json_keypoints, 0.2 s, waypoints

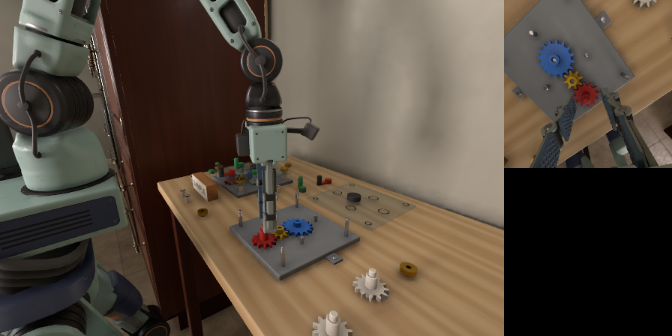R 335 -218 78, 0 0 -100, -46 -89 0, 44. Base. Camera 61 -583 332, 52 79 -32, 82 -56 -4
{"arm": {"points": [334.2, -217.4, 197.9, 349.2, -189.2, 77.8, 320.0, -246.5, 78.0]}, "base": [0.0, 0.0, 0.000]}

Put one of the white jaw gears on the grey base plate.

{"arm": {"points": [347.7, -255.8, 209.2, 365.0, -226.6, 89.2, 331.1, -285.9, 89.3]}, "base": [-0.1, -0.2, 0.000]}
